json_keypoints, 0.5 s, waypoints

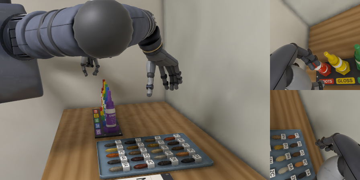R 406 -315 237, 0 0 -100, 95 30 0, 96, tips 15 -12 123, 21 106 124, 4 106 125, -13 107 122, -28 104 102. L 515 318 232, 0 0 -100, -100 8 0, 31, tips 15 -24 125, 24 -71 126, 7 -69 125, -10 -40 66, -22 -39 60. Base. Camera -173 -949 395, 60 78 -18, 79 -61 -5
{"right": {"points": [405.8, -315.2, 357.4, 350.7, -332.4, 237.3, 461.5, -298.0, 237.6], "thumb": [14.9, -12.1, 123.1], "index": [21.1, 105.7, 124.2], "middle": [3.9, 106.3, 125.3], "ring": [-12.5, 106.7, 121.6], "little": [-28.2, 104.4, 102.2]}, "left": {"points": [514.7, 317.8, 352.2, 489.9, 319.9, 232.1, 540.7, 316.1, 232.4], "thumb": [14.8, -24.2, 124.7], "index": [24.3, -70.9, 126.1], "middle": [6.6, -69.4, 125.3], "ring": [-9.7, -39.9, 65.7], "little": [-21.7, -39.3, 59.6]}, "base": [0.0, 0.0, 0.000]}

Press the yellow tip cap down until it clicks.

{"right": {"points": [406.0, -314.9, 357.0, 350.9, -332.1, 236.9, 461.6, -297.7, 237.1]}, "left": {"points": [443.2, 356.3, 399.9, 418.0, 358.4, 279.9, 468.2, 354.6, 279.8], "thumb": [14.8, -23.9, 123.8], "index": [24.1, -69.6, 125.9], "middle": [6.6, -69.5, 125.3], "ring": [-9.7, -39.9, 65.8], "little": [-21.5, -39.3, 59.7]}}
